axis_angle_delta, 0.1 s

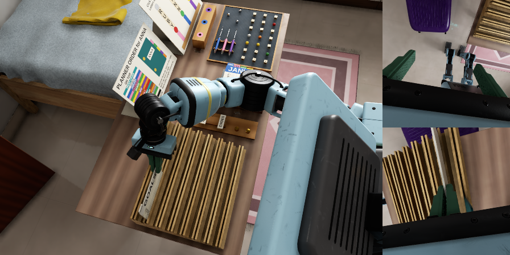R 609 -83 179, -1 40 -92, 100 1 -1, 2. L 370 225 389, 0 0 -100, 0 -100 0, 110. Base. Camera 356 151 1036, 20 -40 -89, -95 -29 -9

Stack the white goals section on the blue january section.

right position: 0.0 0.0 0.7; gripper: 0.0
left position: 0.0 0.0 0.0
base: 0.0 0.0 0.0
